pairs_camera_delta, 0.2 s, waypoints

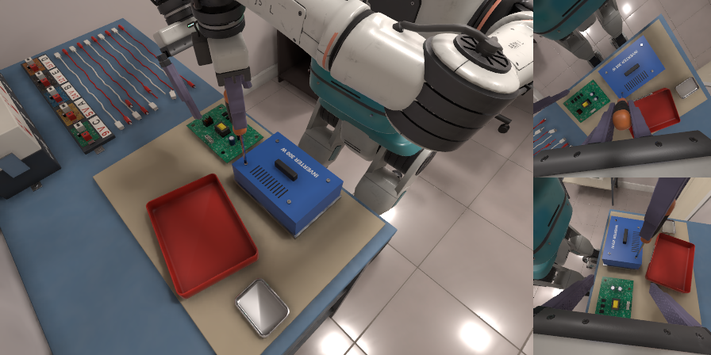R -98 -176 667, 38 79 49, -74 57 -35, 128. L -53 -115 554, 5 56 82, 23 80 -56, 29. Base. Camera 614, -5 -57 -82

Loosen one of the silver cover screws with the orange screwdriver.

R: position x=+0 y=+0 z=+0 | L: position x=+0 y=+2 z=+3 rotation rx=-1.2 ry=-13.8 rz=-19.9 grip=-29 | base forward=+0 left=+0 turn_left=+0.0
